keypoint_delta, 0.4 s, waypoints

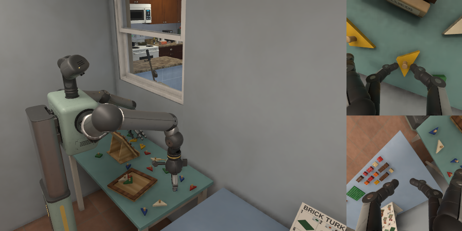R 9 747 909, 0 100 -1, -11 1 99, 24, tips 0 -21 145, 23 103 129, 0 20 147, -23 103 129. L -327 1053 1905, 6 100 -4, -86 7 50, 24, tips 0 22 145, 23 -102 129, 0 -20 147, -23 -102 129. Base. Camera 1091, 0 41 91, 100 -1 0

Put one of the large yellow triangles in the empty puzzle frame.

R500500500500500495499500504t500500500i500500500m500500500r500500500 L500506500504499498496500502t500500500i500500500m500500500r500500500 B500500500
